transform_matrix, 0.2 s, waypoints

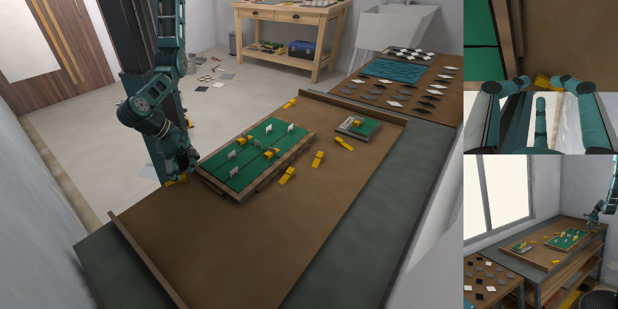R 177 -377 53, 0 0 -100, -84 -54 0, 41, tips 0 -30 152, 24 14 152, -25 15 153. Base. Camera 521 -842 563, -26 72 -64, 96 28 -7
matrix: 0.544 -0.839 0.000 0.177 -0.839 -0.544 0.004 -0.377 -0.004 -0.002 -1.000 0.053; gripper: 0.041; thumb: 0.000 -0.030 0.152; index: 0.024 0.014 0.152; middle: -0.025 0.015 0.153
base: 0.000 0.000 0.000

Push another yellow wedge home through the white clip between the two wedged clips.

matrix: 0.544 -0.839 0.000 0.177 -0.839 -0.544 0.002 -0.377 -0.002 -0.001 -1.000 0.032; gripper: 0.032; thumb: 0.000 -0.026 0.152; index: 0.020 0.012 0.152; middle: -0.021 0.012 0.152
